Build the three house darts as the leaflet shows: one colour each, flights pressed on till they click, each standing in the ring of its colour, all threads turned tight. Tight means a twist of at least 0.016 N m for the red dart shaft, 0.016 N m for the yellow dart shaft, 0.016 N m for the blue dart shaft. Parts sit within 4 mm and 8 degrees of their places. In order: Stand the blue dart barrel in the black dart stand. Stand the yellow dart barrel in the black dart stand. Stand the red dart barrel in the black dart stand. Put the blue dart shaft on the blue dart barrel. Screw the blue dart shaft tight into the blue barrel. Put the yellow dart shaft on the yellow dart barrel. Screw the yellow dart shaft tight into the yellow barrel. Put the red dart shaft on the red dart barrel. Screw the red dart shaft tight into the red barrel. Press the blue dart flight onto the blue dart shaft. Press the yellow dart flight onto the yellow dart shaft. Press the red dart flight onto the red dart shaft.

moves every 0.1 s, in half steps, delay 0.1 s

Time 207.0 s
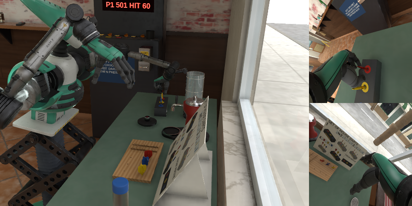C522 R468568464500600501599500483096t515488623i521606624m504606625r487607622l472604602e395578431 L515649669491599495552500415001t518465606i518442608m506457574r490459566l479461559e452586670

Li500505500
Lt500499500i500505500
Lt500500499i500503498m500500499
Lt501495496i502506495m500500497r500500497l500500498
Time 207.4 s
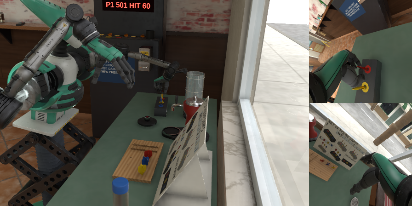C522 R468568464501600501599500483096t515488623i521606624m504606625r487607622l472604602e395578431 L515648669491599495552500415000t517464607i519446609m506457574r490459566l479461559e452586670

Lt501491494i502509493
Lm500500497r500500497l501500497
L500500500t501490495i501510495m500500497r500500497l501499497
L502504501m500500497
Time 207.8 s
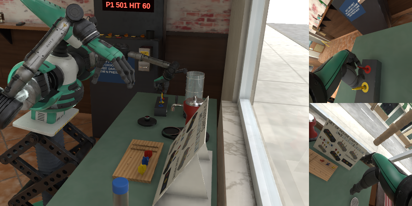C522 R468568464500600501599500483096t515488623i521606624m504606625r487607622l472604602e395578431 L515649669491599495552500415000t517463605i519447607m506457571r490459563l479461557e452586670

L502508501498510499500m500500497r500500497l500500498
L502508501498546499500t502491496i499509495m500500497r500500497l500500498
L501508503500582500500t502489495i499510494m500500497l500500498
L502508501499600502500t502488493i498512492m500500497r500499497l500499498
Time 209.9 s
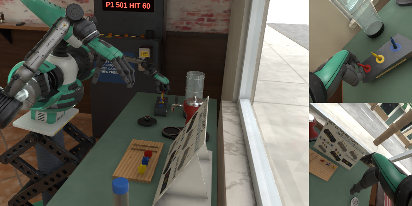C522 R468568464501600501599500483096t515488623i521606624m504606625r487607622l472604602e395578431 L517650672502599510401501514000t520459605i519449607m506455563r490457556l478459551e410591686

L500496489t497509501i498489500m500501509r500501508
L500488489i498490501m500500507l500501504
L500480494i499493501m500500502r500500504
L498470499i500499500m500500502l500500501
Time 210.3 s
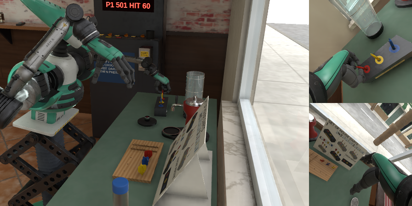C522 R468568464501600501599500483096t515488623i521606624m504606625r487607622l472604602e395578431 L517649670502599510401501515003t517466606i518439608m506457573r490460564l479461558e410591686

L500458500
L500450500i500502500m500500501
L500448500
L500458500i500501500
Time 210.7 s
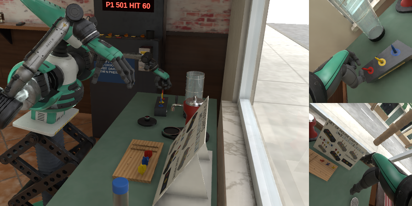C522 R468568464501600501599500483096t515488623i521606624m504606625r487607622l472604602e395578431 L517640670502599510401501515005t517468606i518437608m506457574r490460566l478461559e409590686

L500472500
L500486500
hold
hold
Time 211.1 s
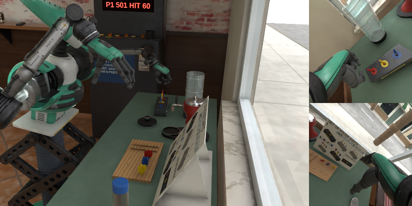C522 R468568464501600501599500483096t515488623i521606624m504606625r487607622l472604602e395578431 L517633670502599510401501515005t517468606i518438608m506457574r490460566l478461559e409590686

hold
Lt500502503i499497504
Lt501512513i498486514
Lt501525518i496470517
Lt499537513i498465510
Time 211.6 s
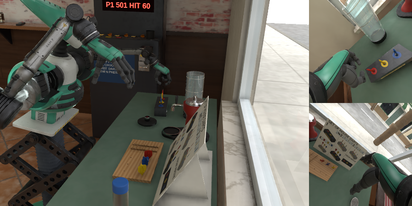C522 R468568464501600501599500483096t515488623i521606624m504606625r487607622l472604602e395578431 L517634670502599510401501515017t518474615i516428619m506457574r490460566l478461559e409590686

Li500472501
Lt498519500
Lt498509499i501495499
Lt499505499
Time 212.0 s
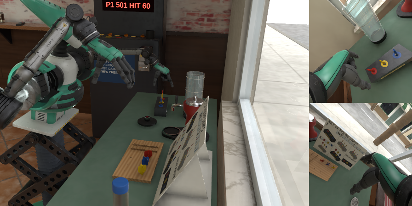C522 R468568464501600501599500483096t515488623i521606624m504606625r487607622l472604602e395578431 L517634670502599510401501515070t516510624i515394624m506457574r490460566l478461559e409590686

Lt499496501i500502501
L498498487t500488501i500507502
L496496469t500485501i500511502
L493496442498500499500t500488500i500512501
L492496416t500489500i500512500
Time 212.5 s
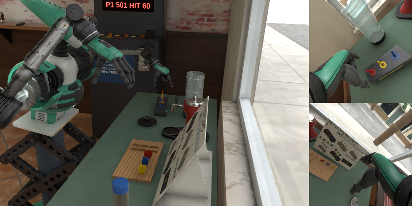C522 R468568464500600501599500483096t515488623i521606624m504606625r487607622l472604602e395578431 L516633667502599510401500515056t515501625i515401626m506457574r490460566l478461559e410590686

L489496396498500499500t500487500i500510500
L486500385496498499500t500486500i500511500
L485502378t500488500i500511500
L485500378496500499500t500491500i500511500
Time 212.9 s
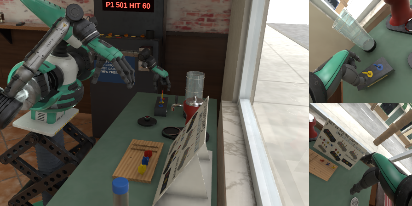C522 R468568464500600501599500483096t515488623i521606624m504606625r487607622l472604602e395578431 L514633646503600509401502514034t515486625i515416626m506457574r490460566l478461559e414588686

L487502378496500499500t500492500i500512500
L487504378496500499500t500501500i500504500
L485504376496500499500t501490497i501513497m500500498r500500499l501500499e588486474
L485502376496498499500t500498500i500505500m500499500r500500501l501500501e593476466
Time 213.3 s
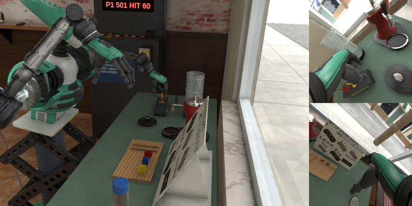C522 R468568464501600501599500483096t515488623i521606624m504606625r487607622l472604602e395578431 L511633619504600507401503514018t515476625i515429626m506457574r490460566l478461559e428587683

L487502378t500497500r500500501
L485506378496500499500t500499500i500501500m500500501r500500501l500500501
L485506378t501484496i502516495m500500498r500500497l500500498
L487504378496500499500t500501500i500501500m499500500r500500499l500501500e595482415
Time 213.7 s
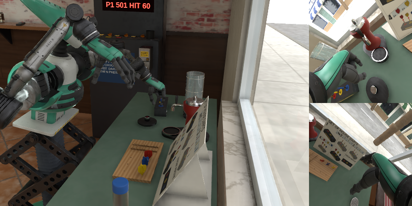C522 R468568464500600501599500483096t515488623i521606624m504606625r487607622l472604602e395578431 L508634592505600505401504513012t515473624i516434626m507456574r490460567l479461560e449582672

L487506378496498499500t500495499i500506499m500500499r500500499l500500499
L485506378496498499500t499508502i498491502m500500501r500500501l500500501
L485508378496500499500i499494501m500500501r500500501e568498388
L487508378497500497500e557498384
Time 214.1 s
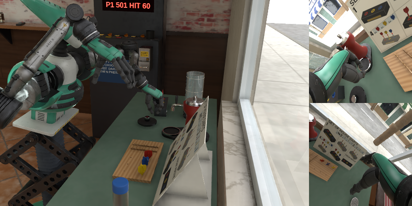C522 R468568464500600501599500483096t515488623i521606624m504606625r487607622l472604602e395578431 L505636565506600503401505512004t516467623i516441624m506456573r490460565l479461559e469580651

L485508378497500497500e545504380
L485510378496500499500e533510380
L484510379496500499500e520510380
L484512379497500497500e509514380
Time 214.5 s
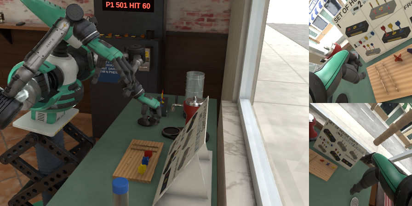C522 R468568464500600501599500483096t515488623i521606624m504606625r487607622l472604602e395578431 L502638538507600501401507511012t515472624i515435625m506456574r490460566l479461560e479580625

L486516380497500497500e499518380
L486518380494500498500e488518385
L487522389e482530398
L490526405497500497500e476556413
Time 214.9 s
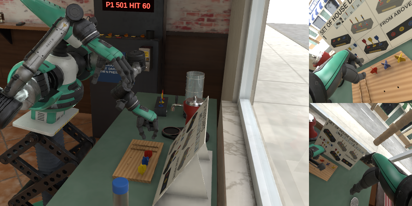C522 R468568463500600501599500483096t515488623i521606624m504606625r487607622l472604602e395578431 L498641511508600500401508510012t515472624i515435625m506456574r490460566l479461560e478584599

L495530437e480564444
L498532470e485556476
L500524494e493534495
hold
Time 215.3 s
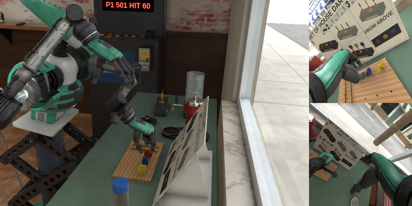C522 R468568463500600501599500483096t515488623i521606624m504606625r487607622l472604602e395578431 L497648496509600499401509510012t515472624i515435625m506456574r490460566l479461560e474596585

L501500503498500499500
hold
hold
L500500500
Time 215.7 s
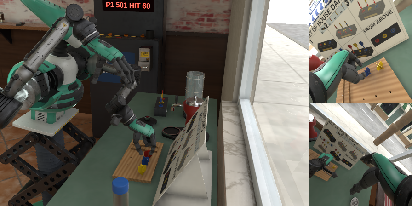C522 R468568463500600501599500483096t515488623i521606624m504606625r487607622l472604602e395578431 L497649496510600498401510510012t515472624i515435625m506456574r490460566l479461560e474597585

L500502500
L498510499e498514499
L496518499e497526501
L497524501500502500500e495530502
L500524500e495526502
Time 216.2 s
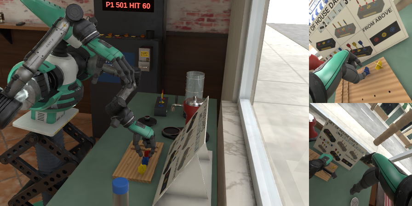C522 R468568464501600501599500483096t515488623i521606624m504606625r487607622l472604602e395579431 L496651496509600498401510510012t515472624i515435625m506456574r490460566l479461560e473600585

L500520500e496520501
L497516501e496518501
Le497510501
hold
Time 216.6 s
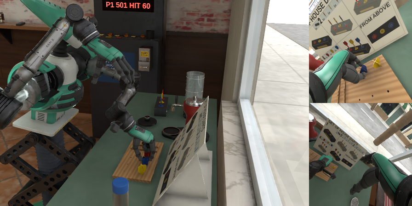C522 R468568464500600501599500483096t515488623i521606624m504606625r487607622l472604602e395578431 L496656496510600498401510511012t515472624i515435625m506456574r490460566l479461560e472605586

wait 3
Lt500498500i500501500
Lt500495500i500504500
hold
Lt500496500i500504500
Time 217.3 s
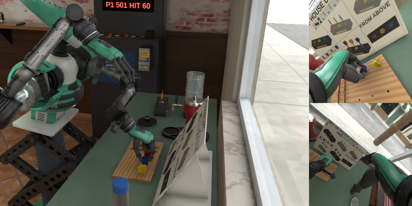C522 R468568464501600501599500483096t515488623i521606624m504606625r487607622l472604602e395578431 L496656496510600498401510511008t515469624i515437625m506456574r490460566l479461560e472605586

Lt500496500i500505500
Lt500496500
Lt500496500i501505500
Lt500496500i501505500
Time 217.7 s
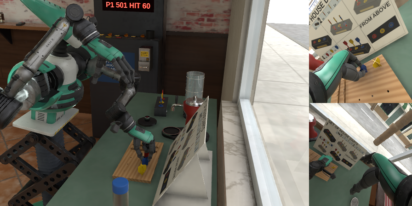C522 R468568464500600501599500483096t515488623i521606624m504606625r487607622l472604602e395578431 L496656496510600498401510511001t515465624i516442625m506456574r490460566l479461560e472605586

Lt500496500i501505500
Lt501493497i501507497m500500499r500500499
Lt502483493i503517492m500500497r500500497l500500498
Lt503474488i505525487l501500497
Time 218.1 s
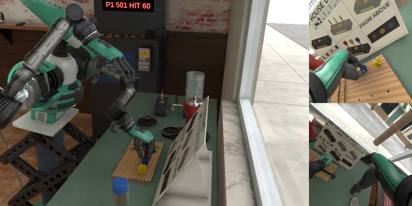C522 R468568464501600501599500483096t515488623i521606624m504606625r487607622l472604602e395578431 L496656496510600498401510511000t515463624i516445625m506456574r490460566l479461560e472605586

Lt503474488i505525487m500500497r500500497
L500490500m500500497r500500497l501499497
L500476500m500500497r500500497
L502458507m500500497r500500497l500500498
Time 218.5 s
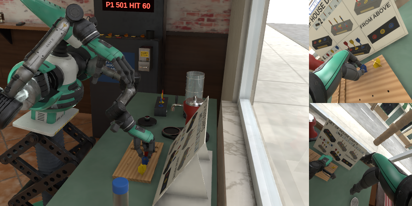C522 R468568464500600501599500483096t515488623i521606624m504606625r487607622l472604602e395578431 L496654496510600498401510511000t515461623i516446625m506456570r490460562l479460556e472605586

L502446518500502500500m500500497r500499497l500500498
L505434544500504500500
L510428574500508500500m500500497r500499497l500499498e529466579
L511436598500512500500e528468604
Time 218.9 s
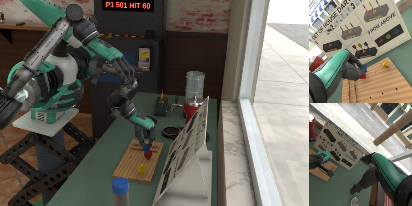C522 R468568463501600501599500483096t515488623i521606624m504606625r487607622l472604602e395578431 L497642503510599497401510514000t515461623i516446625m506456567r490459558l479460553e475601591

L513444611500514500500m500500497r500499498l500499498e518476619
L515456618502514501500e505484627
L514462620502514501500e493486631
L513470622502514501500t504476489m500499499r499498499l500499499e480488633
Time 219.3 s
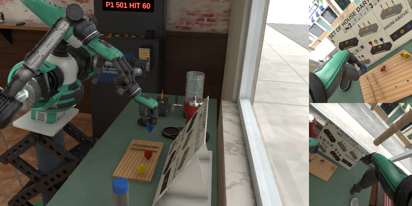C522 R468568464501600501599500483096t515488623i521606624m504606625r487607622l472604602e395578431 L500631527510599496403511523000t515461623i516446625m506456564r490458556l478459551e479595616

L515474622502514501500e464490634
L515478624501514503500e448490632
L515482624501514503500e432490629
L515484624502514501500e418490621
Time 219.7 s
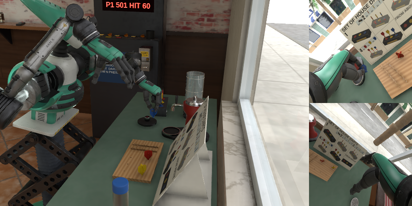C522 R468568464501600501599500483096t515488623i521606624m504606625r487607622l472604602e395579431 L503625553509599495406510534000t515461623i516446625m506455563r490457556l478458550e472593645

L513486624502516501500e406486613
L513490624502516501500e396486599
L515490622502514501500e390484586
L515492624502514501500
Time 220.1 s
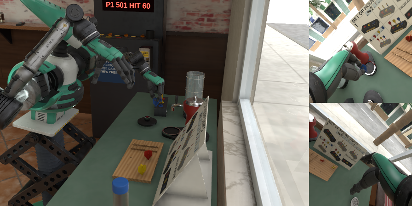C522 R468568464501600501599500483096t515488623i521606624m504606625r487607622l472604602e395579431 L506622580509599495411510544000t515461623i516446625m506455563r490457556l478458550e452591670

L515498624501514503500
L516498625499514502500
L515500624500514500500
L515506622502514501500
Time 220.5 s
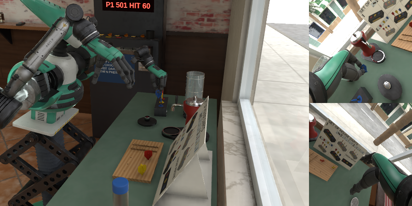C522 R468568464500600501599500483096t515488623i521606624m504606625r487607622l472604602e395578431 L510622608508600494416510553000t515461623i516446625m506455563r490457556l478458550e429586683

L515510622502516501500
L514516614502514501500
L511522598500512500500e475502504
L506530566
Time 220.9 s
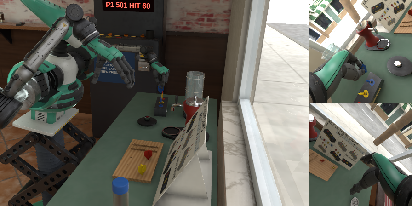C522 R468568464501600501599500483096t515488623i521606624m504606625r487607622l472604602e395578431 L513624633507600494422509562000t515461623i516446625m506455563r490457556l478458550e416583686

L504532531502504501500
L500524511
hold
hold
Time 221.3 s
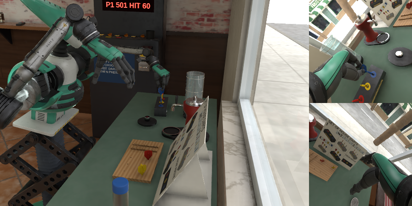C522 R468568464501600501599500483096t515488623i521606624m504606625r487607622l472604602e395578431 L514630640506600494424509564000t515461623i516446625m506455563r490457556l478458550e414584686

hold
L503502499494512498500
L503504499491520497500
L502506501494514498500
L500508500498506499500
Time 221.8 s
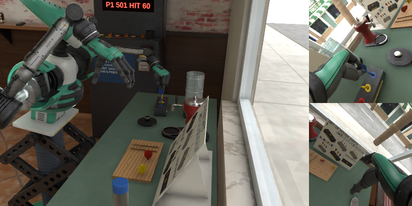C522 R468568464501600501599500483096t515488623i521606624m504606625r487607622l472604602e395578431 L514630640507599490429512569000t515461623i516446625m506455563r490457556l478458550e415584686

L500506500
L500506500
L500508500
L500508500
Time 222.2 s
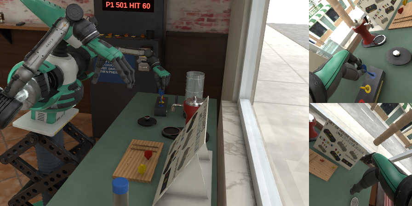C522 R468568464501600501599500483096t515488623i521606624m504606625r487607622l472604602e395578431 L514632640507599489431513571000t515461623i516446625m506455563r490457556l478458550e415585686

L497510501
L497514501
L497516501
L500520500
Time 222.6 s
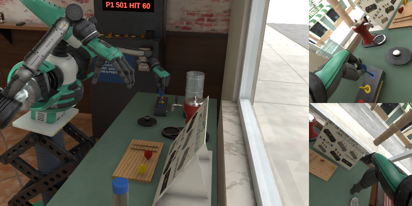C522 R468568463501600501599500483096t515488623i521606624m504606625r487607622l472604602e395578431 L514632640508599489431513571000t515460623i516446625m506455563r490457556l478458550e415584686

L500520500
L500520500
L499518502
L497520501
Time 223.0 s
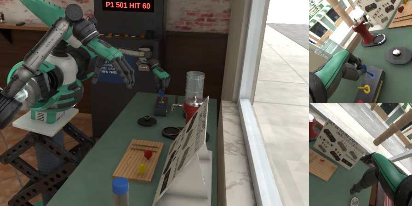C522 R468568463501600501599500483096t515488623i521606624m504606625r487607622l472604602e395578431 L514634639508599489431514571000t515460623i516446625m506455563r490457556l478458550e415585686

hold
hold
L499514504
L499508504
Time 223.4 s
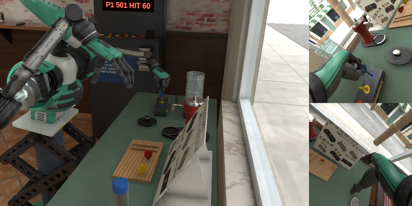C522 R468568463501600501599500483096t515488623i521606624m504606625r487607622l472604602e395578431 L514634639508599489431514571000t515460623i516446625m506455563r490457556l478458550e415585686

L499504502
L500500500
hold
hold
L500500500t504482493i504519492
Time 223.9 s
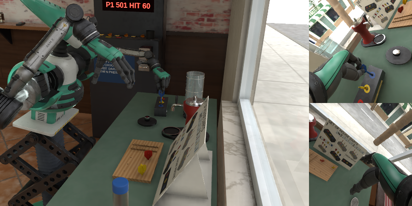C522 R468568464501600501599500483096t515488623i521606624m504606625r487607622l472604602e395578431 L514634640507599489431513571000t515460623i516446625m506455563r490457556l478458550e415585686

Lt501494498i501507498
L500498500t500501500i500499500
Li500499500
Lt500501500i500498500
L499498502t500502500i500498500
